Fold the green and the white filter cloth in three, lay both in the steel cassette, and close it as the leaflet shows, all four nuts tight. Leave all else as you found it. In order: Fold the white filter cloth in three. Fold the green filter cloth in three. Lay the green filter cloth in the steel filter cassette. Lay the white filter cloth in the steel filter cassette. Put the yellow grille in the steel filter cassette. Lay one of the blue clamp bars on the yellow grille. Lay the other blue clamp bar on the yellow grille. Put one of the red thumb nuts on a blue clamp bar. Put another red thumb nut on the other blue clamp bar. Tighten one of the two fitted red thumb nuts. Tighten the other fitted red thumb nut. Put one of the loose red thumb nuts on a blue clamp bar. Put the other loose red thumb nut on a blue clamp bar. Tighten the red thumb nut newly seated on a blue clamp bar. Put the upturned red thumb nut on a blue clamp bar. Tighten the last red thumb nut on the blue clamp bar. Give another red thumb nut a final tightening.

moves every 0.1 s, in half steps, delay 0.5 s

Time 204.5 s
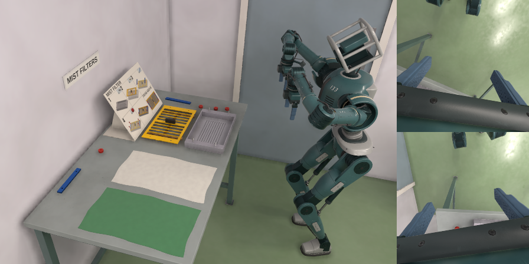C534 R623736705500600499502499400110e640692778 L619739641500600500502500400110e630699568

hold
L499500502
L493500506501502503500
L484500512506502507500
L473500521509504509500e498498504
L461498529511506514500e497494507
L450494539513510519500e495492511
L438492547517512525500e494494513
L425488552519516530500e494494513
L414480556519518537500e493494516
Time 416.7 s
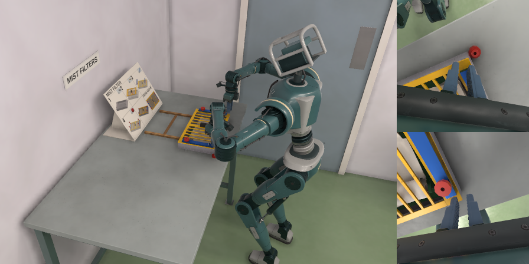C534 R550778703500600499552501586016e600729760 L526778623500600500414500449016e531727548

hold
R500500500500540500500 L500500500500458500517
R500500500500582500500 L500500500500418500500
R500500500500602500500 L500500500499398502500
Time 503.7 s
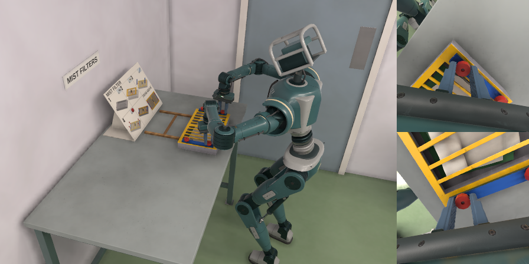C534 R540779701500600500414500552026e594728754 L518777625500600500404500472025e529715551

R500500500501604503500
R500500500501606503500
R500500500500606500500
R500500500500604500500
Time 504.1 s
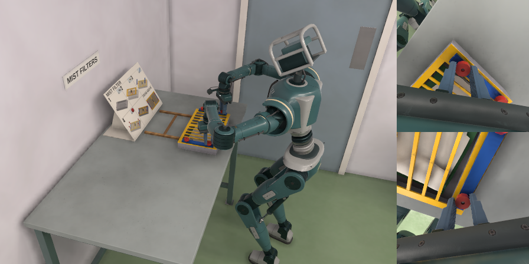C534 R540779701500600500472500596026e594729754 L518777625500600500404500472025e529715551

R500500500500606500500
R500500500502600501500e500500500
R500500500502564501500
hold
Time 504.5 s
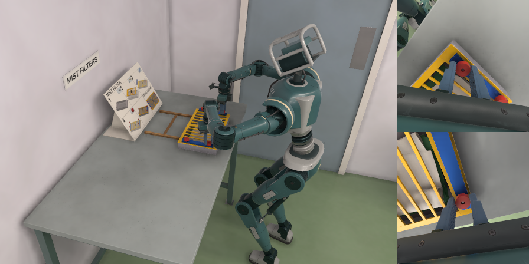C534 R540779701500600500543500590026e594731754 L518777625500600500404500472025e529715551

hold
hold
hold
hold
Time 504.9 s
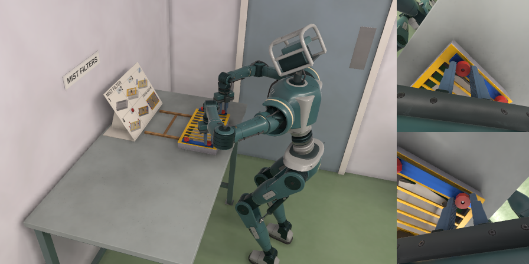C534 R540778701500600500592500539027e594732754 L518777625500600500404500472025e529715551

hold
R499502502
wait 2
R499502502500544500500
R499502502500586500500
R500502500500604500500
R501502498500598500500
R500500500500566500500
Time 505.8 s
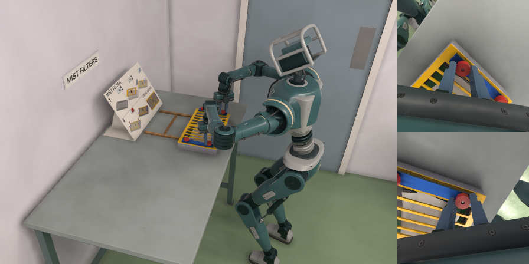C534 R540778701500600500596500529026e594731753 L518777625500600500404500472025e529715551

hold
R500500500
hold
R500500500500502500515 L500500500500500500515
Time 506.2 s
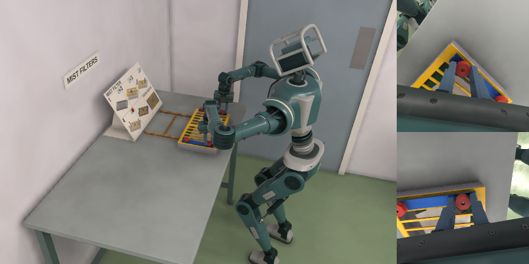C534 R540779701500600500597500474027e594732753 L518777625500600500404500472025e529715551

hold
hold
hold
R500496500500496500504 L500496500500496500504
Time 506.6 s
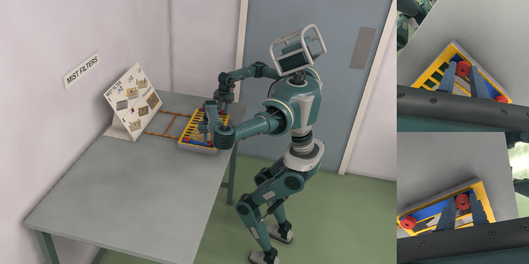C534 R540779701501600500590499456025e594733753 L518777625500600500404500472025e529715551

R500478500500476500500 L500478500500478500500
R502456501500454500508 L498456499500456500508
R507438510500438500500e506452511 L493440490500440500500
R513432521500432500511e515438520 L487434479500432500511
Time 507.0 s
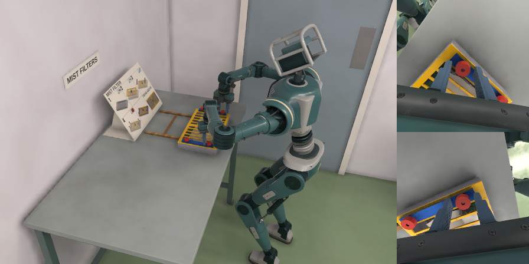C534 R540779701501600500589499455040e594733753 L518776625500600500404500472040e529715551

R522430538500430500500 L478432462500428500500
R533432550500430500509e546436535 L470432449498428499509
R531440549500438500500e545440531 L469440451498438499500
R524454539500450500500e539448521 L476454461499452502500
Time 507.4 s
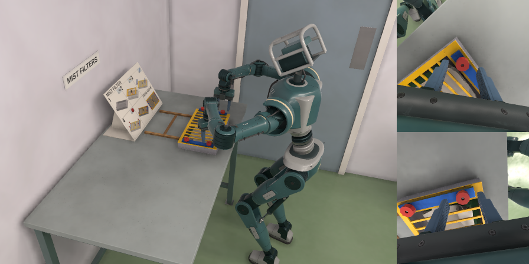C534 R541773701500600500597500476052e593731753 L518770624500600500412500453052e529714550

R514476524499470497500e525470513 L486476478499472502500
R505490509
L500500500
hold
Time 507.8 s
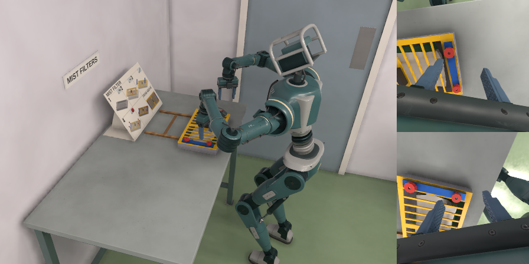C534 R546758710499600500597501525070e599718759 L513756616500600500447500415070e534714546

hold
hold
hold
hold
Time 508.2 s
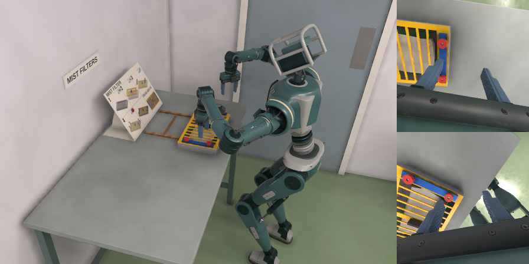C534 R548754714500600500590500543070e605711762 L510751612500600500462500407070e536714543

hold
hold
hold
hold
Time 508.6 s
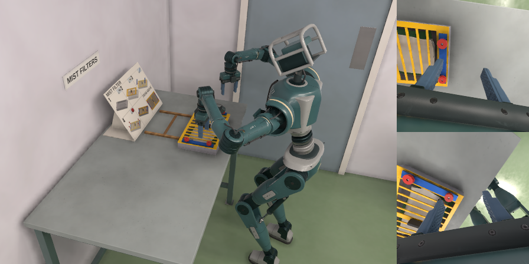C534 R548754714500600500591500542070e605711762 L510752612500600500462500408070e536714543

hold
hold
hold
hold
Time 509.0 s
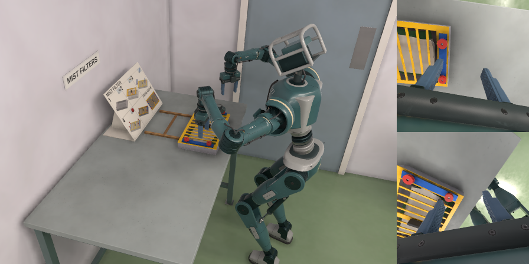C534 R548754714500600500591500542070e605711762 L510752612500600500462500408070e536714543

done
